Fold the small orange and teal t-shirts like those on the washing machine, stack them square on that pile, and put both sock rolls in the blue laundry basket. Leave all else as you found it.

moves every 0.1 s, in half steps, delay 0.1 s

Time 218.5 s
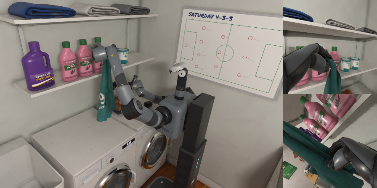C527 R457651574448500415415500552016t518535621i525565623m506570624r485569621e563708637 L445585565524556580567550445000t516451619i525440625m506444623r487447621e496625459

Rt500502500i500498500m500497500r500496500
Rt500507499i500495500m500496500
Rt500510497i499493498m500495499r500498500
Rt501516493i499489496m500492498r500497500
Rt502516493i499489496m500492498r500496500
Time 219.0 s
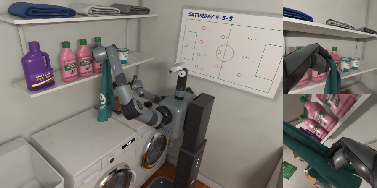C527 R456652574448500415415500552001t518544619i525559622m506563623r486563621e563709637 L445585565524556580567550445000t516451619i525440625m506444623r487447621e496625460

R499498498t502515494i499490497
Rt503515493i499488496m500495499r500497500
R500500500t504517491i499485494m500494498r500497500
Rt504517491i499485494m500492498r500497500
Rt504517491i499485494r500497500
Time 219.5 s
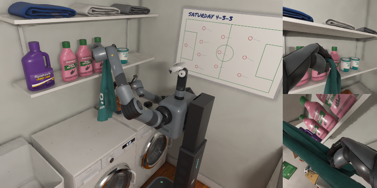C527 R456651573448500415415500552000t517549617i524557622m506558622r486559621e563708637 L445585565524556580567550445000t516451619i525440625m506444623r487447621e496625460

Ri499485494m500492497
Rt505517491i499485494m500491497r500498500
Rt505518491i499485494r500498500
Rt505518490m500490496
Rt505519490i499485493r500498500
